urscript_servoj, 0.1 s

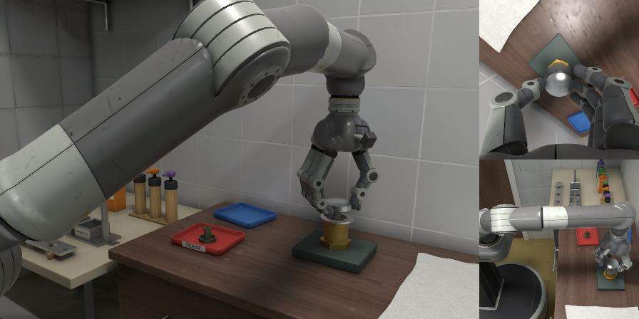R joints 51 50 67 69 -78 105 -164, 676 -188 120, 0 0 -100, -75 66 0, 50, tips 0 -38 176, 30 35 178, 0 35 179, -30 35 178. Torso joints 609. Base. Camera -94 -497 369, 80 57 -20, 58 -81 1
servoj([0.8909, 0.8769, 1.1610, 1.2008, -1.3575, 1.8341, -2.8669])
rq_move(171)
set_thumb([0.000, -0.038, 0.176])
set_index([0.030, 0.035, 0.178])
set_middle([0.000, 0.035, 0.179])
set_ring([-0.030, 0.035, 0.178])
set_torso([0.609])
set_base([0.000, 0.000, 0.0000])

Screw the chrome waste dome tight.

servoj([0.8798, 0.8570, 1.1242, 1.2027, -1.3166, 1.8134, -2.7696])
rq_move(199)
set_thumb([0.000, -0.031, 0.174])
set_index([0.030, 0.032, 0.177])
set_middle([0.000, 0.032, 0.178])
set_ring([-0.030, 0.032, 0.177])
